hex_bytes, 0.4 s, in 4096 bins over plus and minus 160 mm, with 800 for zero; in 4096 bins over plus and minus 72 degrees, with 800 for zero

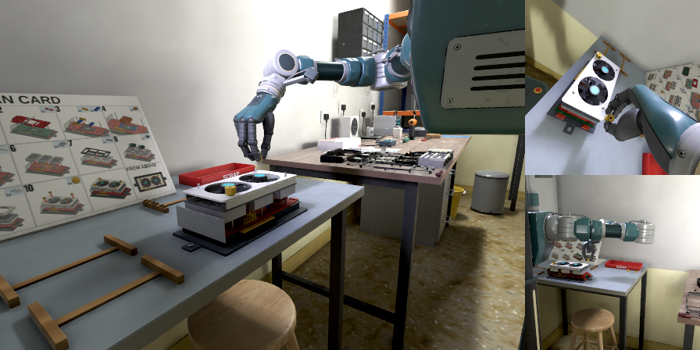R -11 95 647, 1 100 0, -67 0 -74, 11, tips 15 33 124, 24 59 125, 6 59 125, -10 42 57, -22 42 51. Base. Camera 213, -1 22 98, 100 3 0

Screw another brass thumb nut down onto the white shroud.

8818E98378047FE7B1FFF800800800800800800800800800800800800800800800800800800
